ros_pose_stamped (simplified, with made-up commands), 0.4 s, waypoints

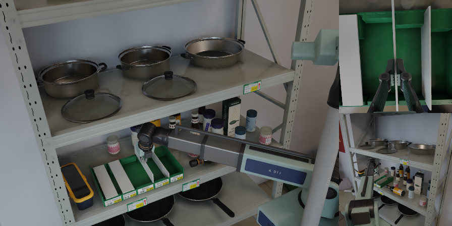R 651 491 93, 41 -1 -91, -2 -100 0, 3. Base. Camera -533 889 1075, 78 -36 -51, -44 -89 -5
pose: {position: {x: 0.6512, y: 0.4908, z: 0.0928}, orientation: {x: 0.978, y: -0.009, z: 0.208, w: 0.002}}
gripper: {position: 0.0029}
base: {forward: 0.0000, left: 0.0000, turn_left: 0.000}

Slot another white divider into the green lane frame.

pose: {position: {x: 0.6467, y: 0.4911, z: 0.0814}, orientation: {x: 0.978, y: -0.009, z: 0.208, w: 0.002}}
gripper: {position: 0.0002}
